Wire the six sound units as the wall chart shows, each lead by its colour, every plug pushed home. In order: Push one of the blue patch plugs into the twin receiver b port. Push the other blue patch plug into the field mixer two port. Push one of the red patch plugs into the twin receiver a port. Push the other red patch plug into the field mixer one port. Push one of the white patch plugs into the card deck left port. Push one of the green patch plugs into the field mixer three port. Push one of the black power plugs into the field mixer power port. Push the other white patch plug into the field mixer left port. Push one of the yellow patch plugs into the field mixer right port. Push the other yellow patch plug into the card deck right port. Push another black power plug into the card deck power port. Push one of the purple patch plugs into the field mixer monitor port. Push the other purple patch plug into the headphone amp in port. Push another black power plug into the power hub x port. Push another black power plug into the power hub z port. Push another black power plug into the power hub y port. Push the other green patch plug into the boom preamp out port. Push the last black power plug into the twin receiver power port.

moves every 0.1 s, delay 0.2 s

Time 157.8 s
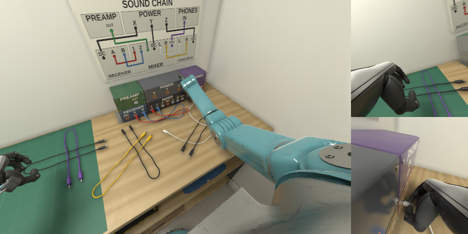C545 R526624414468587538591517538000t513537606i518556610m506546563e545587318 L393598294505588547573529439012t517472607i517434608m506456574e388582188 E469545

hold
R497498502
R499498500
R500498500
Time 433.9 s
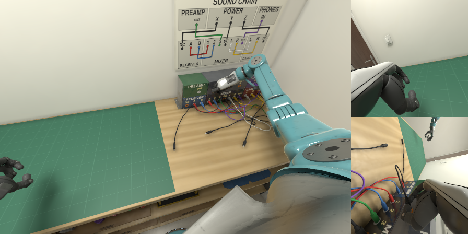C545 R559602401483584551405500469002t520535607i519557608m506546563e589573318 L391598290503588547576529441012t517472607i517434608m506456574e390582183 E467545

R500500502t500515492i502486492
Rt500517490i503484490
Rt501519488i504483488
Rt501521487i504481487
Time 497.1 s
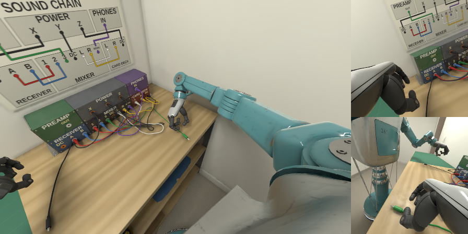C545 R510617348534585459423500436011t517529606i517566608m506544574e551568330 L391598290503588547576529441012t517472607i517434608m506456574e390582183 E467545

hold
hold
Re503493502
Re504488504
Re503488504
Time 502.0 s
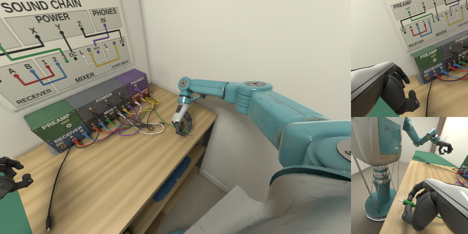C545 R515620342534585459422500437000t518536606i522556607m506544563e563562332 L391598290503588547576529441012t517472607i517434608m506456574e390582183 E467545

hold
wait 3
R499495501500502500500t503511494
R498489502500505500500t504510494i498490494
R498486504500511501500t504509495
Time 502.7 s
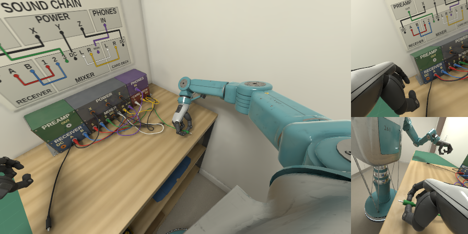C545 R515620342534585459422500437000t517536606i523556607m506546562e563562332 L391598290503588547576529441012t517472607i517434608m506456574e390582183 E467545

R497486506500516501500t503508495i498491495e516491500
R496486510500521500500
R494486512500525500500t501508496i500492496
R494487512499527500500
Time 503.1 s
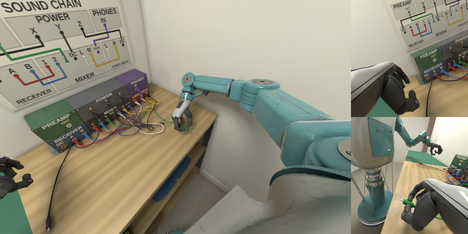C545 R513615344526585454414500450001t519535606i520556607m506546562e567559332 L391598290503588547576529441012t517472607i517434608m506456574e390582183 E467545

R494488512499527500500t501509496
R494489512500527500500t501508496
R493490512500528500500i501493496
R494491512500528501500t501510496i502491495
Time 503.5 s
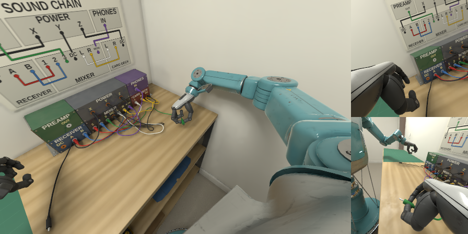C545 R510609349508584447401500486001t520535606i519557607m506546562e577557330 L391598290503588547576529441012t517472607i517434608m506456574e390582183 E467545

R494492511500527501500t501508496i502492495e524490491
R495493509500523500500t501510495i502490494
R497494506500520500500t501507497i501492496
R498496504500516500500
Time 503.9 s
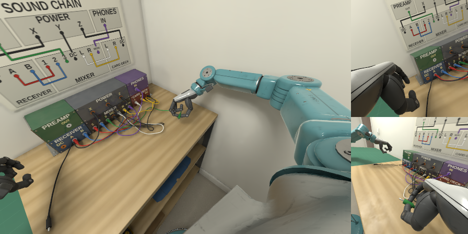C545 R506605354486584448404500527001t520535606i519557608m506546562e587553326 L391598290503588547576529441012t517472607i517434608m506456574e390582183 E467545

R499497502500511500500
R499498501500507501500
hold
R500500500500501500500
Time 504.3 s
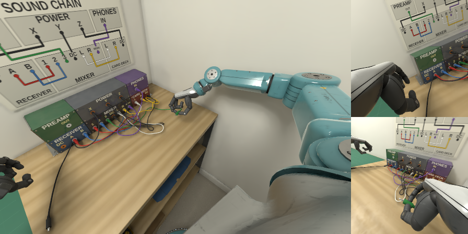C545 R505603356474584453413501549001t520535606i520557608m506546562e593551324 L391598290503588547576529441012t517472607i517434608m506456574e390582183 E467545

hold
hold
B500501501
B497509508
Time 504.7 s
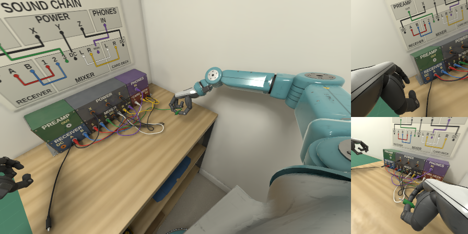C545 R505603356472584454415500552001t520535606i520557608m506546562e594550323 L391598290503588547576529441012t517472607i517434608m506456574e390582183 E467545

B493524521
B489538533
B487545539
B487545539
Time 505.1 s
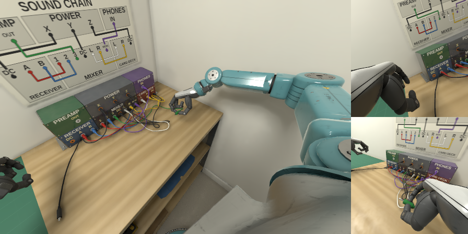C545 R504603356472584454414500552001t520535606i520557608m506546562e596550323 L390598289503588547576529441012t517472607i517434608m506456574e390582186 E467545

B489538533
B493524521
B497510509
B499511509
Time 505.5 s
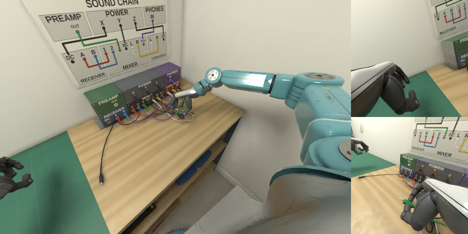C545 R505603357473584454414500552001t520535606i520557608m506546562e596551324 L391598290503588548576529441012t517472607i517434608m506456574e391582186 E467545

B498524520
B496539532
R495498496501500499500 B494548538
B494549537
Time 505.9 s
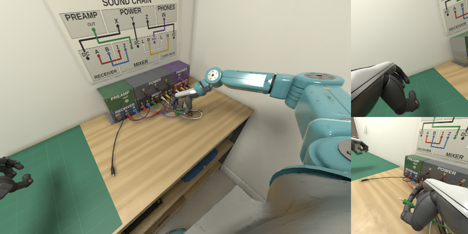C545 R504603356472584454414500552001t520535606i520557608m506546562e596550323 L391598289503588547576529441012t517472607i517434608m506456574e391582185 E467545

R502500501 B495541531
B497528521
B499512509
hold
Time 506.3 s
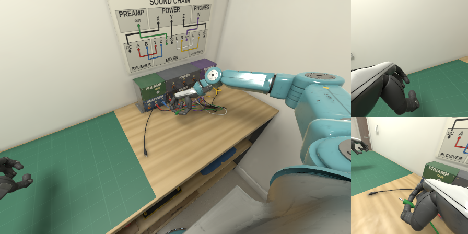C545 R505603357473585454414501552001t520535606i520557608m506546562e597550324 L391598290503588548576529441012t517472607i517434608m506456574e392582186 E467545

hold
hold
hold
hold
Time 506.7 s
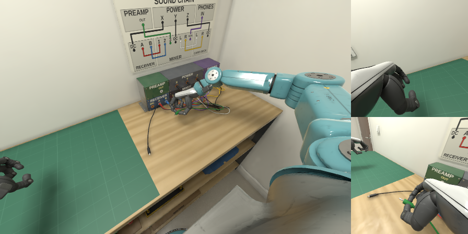C545 R505603356473585454415500552001t520535606i520557608m506546562e594550323 L391598289503588547576529441012t517472607i517434608m506456574e389582183 E467545

hold
R498500504500502500500t500507497i501492494
R496500508500505500500
R495500511500510499500
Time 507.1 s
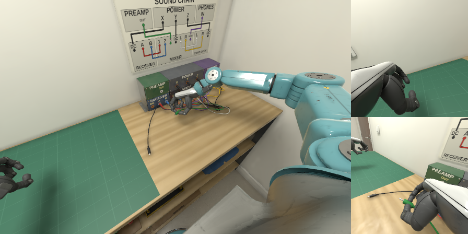C545 R505603357472585454415500552001t520535606i520557608m506546562e594550323 L391598290503588547576529441012t517472607i517434608m506456574e390582183 E467545

R495500511500515498500
R495500511500520497500
R495501512500524497500
R495500512500526498500t500508496i501491495
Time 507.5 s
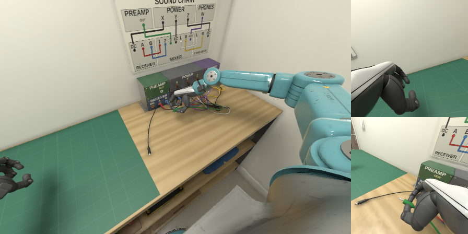C545 R502603362467585460425502566001t520535606i520556607m506546562e594550323 L391598290503588547576529441012t517472607i517434608m506456574e390582183 E467545

R495500510499526498500t500510495i501490494
R495500509499526498500t501512494i502488493
R495500510499527497500t501514493i502486492
R495500510499527498500t501516491i503485490
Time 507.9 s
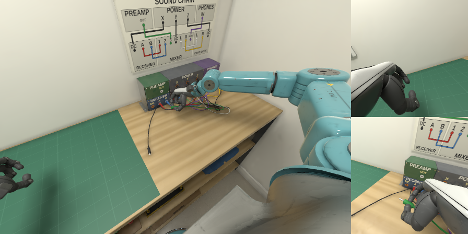C545 R500603367457586473455505589001t519535606i519556607m506546562e594548323 L391598290503588547576529441012t517472607i517434608m506456574e390582183 E467545

R495500510498527498500t502518490i504484489
R496500510498527498500e484501509
R495499510498526499500t502518490i504482488
R494499509498526499500
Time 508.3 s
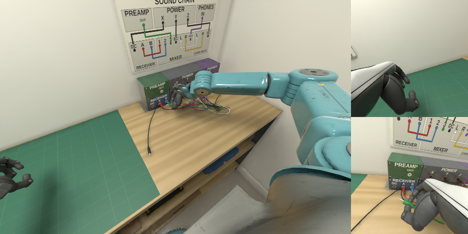C545 R498604372453587489493509599000t519536606i519556607m506546562e591549325 L391598290503588547576529441012t517472607i517434608m506456574e390582183 E467545

R495500509498526498500
R495501509498526499500
R495501510497526499500
R494501510497526499500
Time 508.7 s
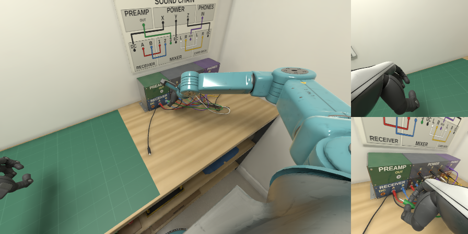C545 R496603376453588505531511594000t519535606i519556607m506546562e582550330 L391598290503588547576529441012t517472607i517434608m506456574e390582183 E467545

R493500510497526500500e466501508
R493501511497526500500e465500507
R493500513497525500500e464501505
R492500514498521500500e467502503
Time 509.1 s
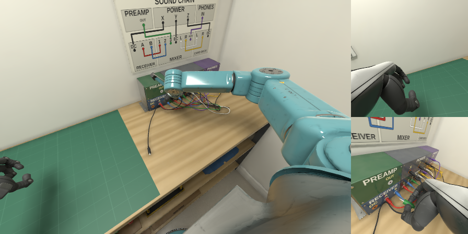C545 R493604381458589518565516574000t519535606i519556607m506546562e569552333 L391598290503588547576529441012t517472607i517434608m506456574e390582183 E467545

R492500514499515500500
R493501514500508500500
R494500514t502517491i504484489
R496500510t501513494i503487492
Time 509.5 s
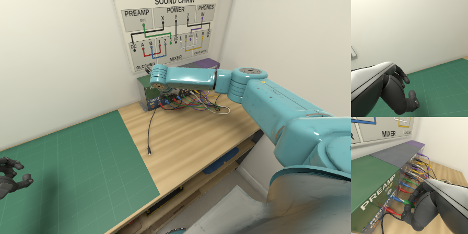C545 R491604388464589527583518553000t519535606i519556607m506546562e555552335 L391598290503588547576529441012t517472607i517434608m506456574e390582183 E467545

R497500506t501508497i502491495m500500499
hold
Rm500499500
Rm500500501
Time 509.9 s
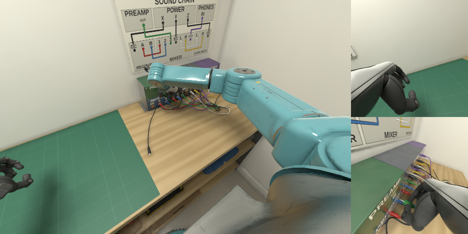C545 R489604391464589527583518553001t519535606i519556607m506546562e551553335 L391598290503588547576529441012t517472607i517434608m506456574e390582183 E467545

hold
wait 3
R501500501
hold
hold
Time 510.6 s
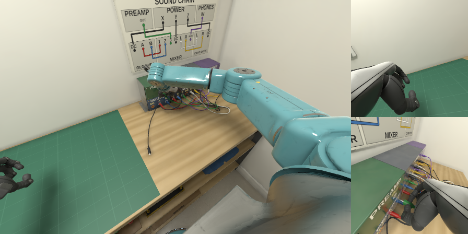C545 R489604391464589527583517553001t519535607i520556608m506545562e551553335 L391598290503588547576529441012t517472607i517434608m506456574e390582183 E467545

hold
hold
hold
hold
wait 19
